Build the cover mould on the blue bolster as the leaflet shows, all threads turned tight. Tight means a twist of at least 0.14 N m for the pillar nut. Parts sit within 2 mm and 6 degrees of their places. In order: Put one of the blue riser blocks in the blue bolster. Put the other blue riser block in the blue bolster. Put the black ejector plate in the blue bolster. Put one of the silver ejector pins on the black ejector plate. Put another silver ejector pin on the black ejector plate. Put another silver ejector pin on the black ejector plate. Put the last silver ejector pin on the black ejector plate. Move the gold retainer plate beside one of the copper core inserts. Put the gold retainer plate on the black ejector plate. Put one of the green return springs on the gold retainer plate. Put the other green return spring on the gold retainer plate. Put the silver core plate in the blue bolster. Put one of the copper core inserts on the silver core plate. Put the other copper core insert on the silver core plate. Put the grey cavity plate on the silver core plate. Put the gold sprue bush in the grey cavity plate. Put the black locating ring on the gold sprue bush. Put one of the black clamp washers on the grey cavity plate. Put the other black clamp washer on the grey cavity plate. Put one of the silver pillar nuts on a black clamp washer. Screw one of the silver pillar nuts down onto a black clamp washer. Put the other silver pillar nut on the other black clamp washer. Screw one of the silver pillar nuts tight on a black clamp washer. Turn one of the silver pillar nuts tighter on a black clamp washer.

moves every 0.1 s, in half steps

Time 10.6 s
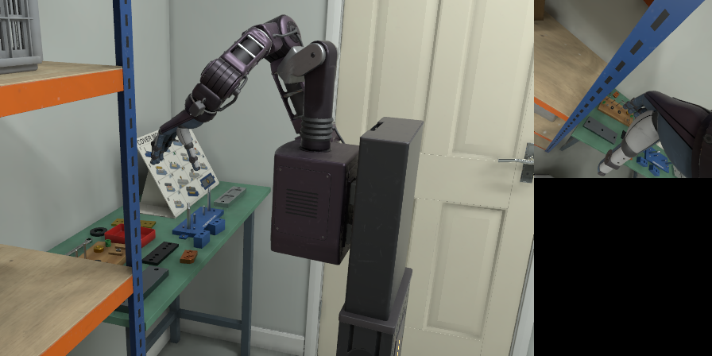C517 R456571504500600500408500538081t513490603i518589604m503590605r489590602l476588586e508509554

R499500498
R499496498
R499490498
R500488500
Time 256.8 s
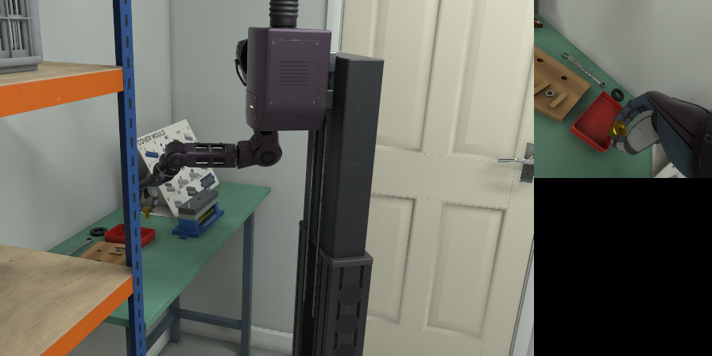C517 R415638613500600500406500533021t511522604i520555605m505557605r491536547l482535543e503590620

R563476569502512499500e562466545
R565476569502512499500
R563478569500510500500
R564478571500510500500
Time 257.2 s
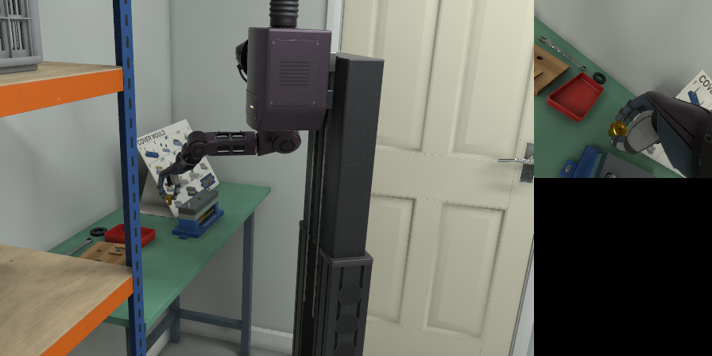C517 R431632631500600500409500542021t511522604i520555605m505557605r491536547l482535543e517582629

R564484571500512500500
R566492573502512499500t504519494m500491496
R562500566502510499500
R554506560500508500500
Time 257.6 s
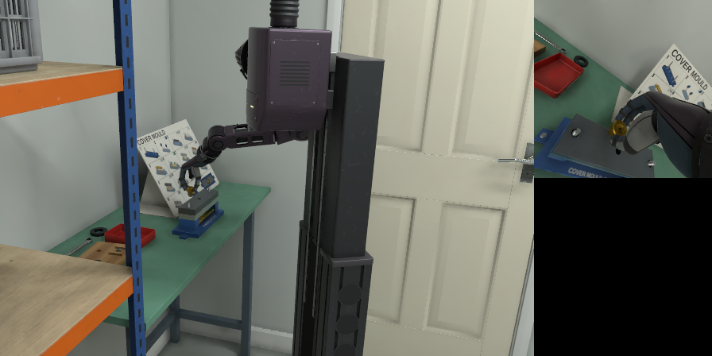C517 R445631646499600500413500549021t513522604i520555605m505556605r491536547l482535543e530572633

R539512543500508500500
R524516526
R510512512
hold
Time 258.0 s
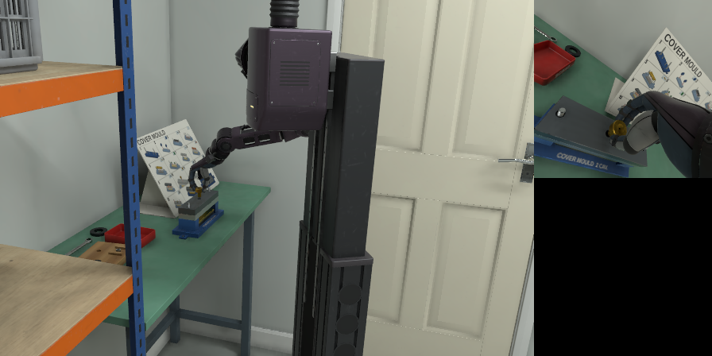C517 R450634652499600500414500551021t513522604i520555605m505556604r491536547l482535543e534569633

hold
R499498496
hold
R499500496
R499502496502500499500
R499504496
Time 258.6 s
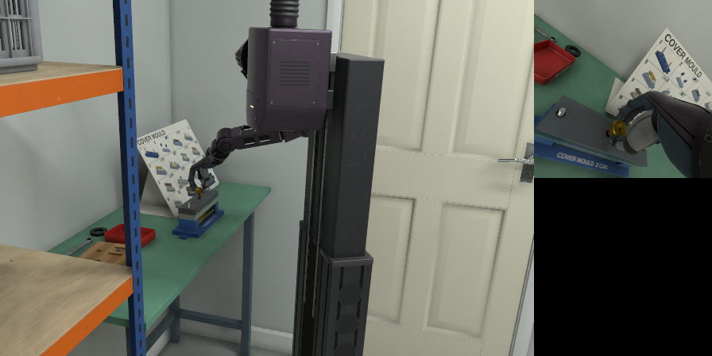C517 R450634651500600500414499551021t513522604i520555605m505556604r491536547l482535543e534570632

R499508496
R497512497t501519494
R497512497
R499508498
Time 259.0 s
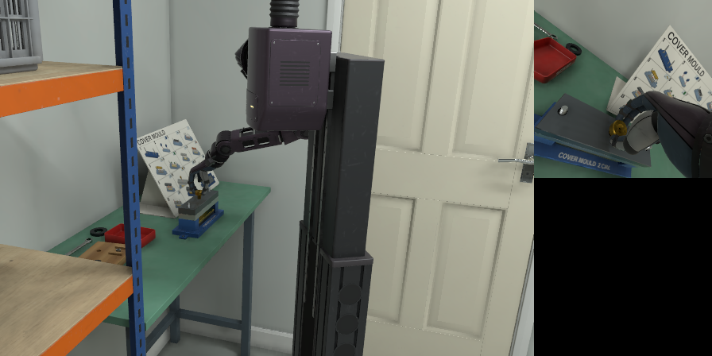C517 R449636651500600501414499551021t513522604i520555605m505556604r491536547l482535543e533571632

hold
hold
hold
Rt501510498i499495499m500496499
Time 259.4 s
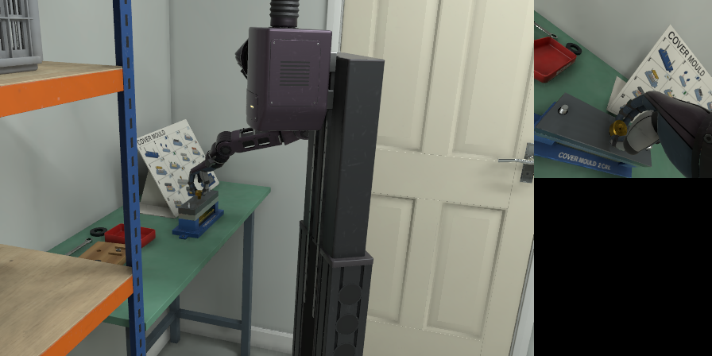C517 R449636651499600501414499551021t512522604i520555605m505556604r491536547l482535543e533571632

R499502498t500501500i500500501m500499500
Rt500498500i500502500m500502500
Rt500496500i500504500m500504500
Rt500492500i500508500m500509500r500500501l500500501
Rt500492500i500508500r501497503l500499504
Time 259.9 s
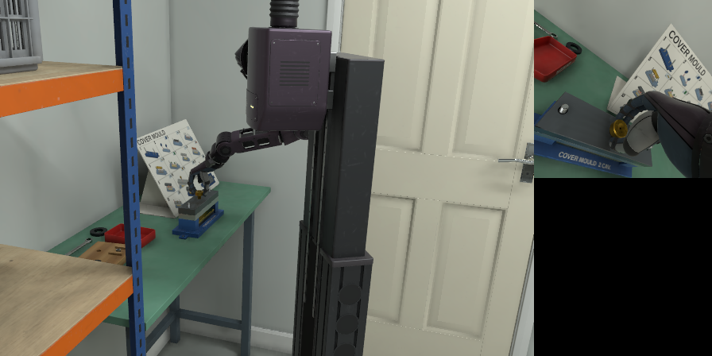C517 R450637651500600501414499551031t512517604i521561605m505562605r491536547l482535543e533571631

Rt500495500m500504500r500498505
Ri499502500r500499503
Rt501500500r500500502l501498503
Rr500500502l501499503
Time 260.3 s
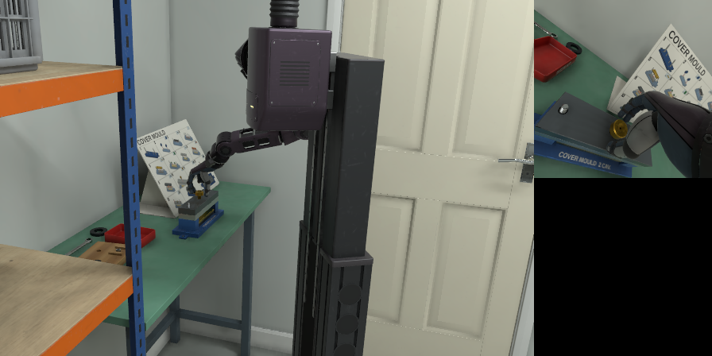C517 R450637651500600501414499551041t512513604i520566605m505566605r492534552l482532548e533571631

hold
Rr500500502
Rr500500502l500500501
hold
Rr500500501
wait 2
R497500497
R495500497
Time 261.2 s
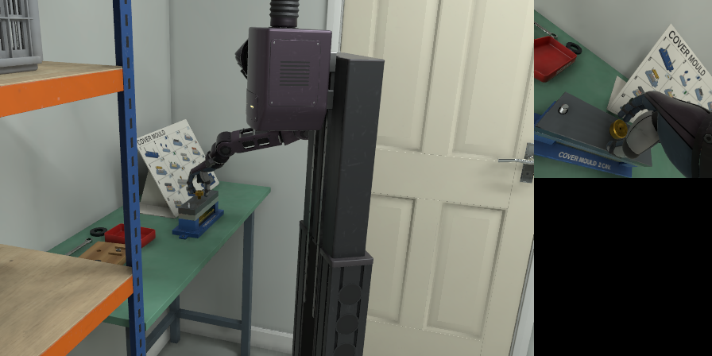C517 R449637651500600501414499551040t513513604i520566605m505566605r492533555l482532550e533571631

hold
hold
hold
R499490498
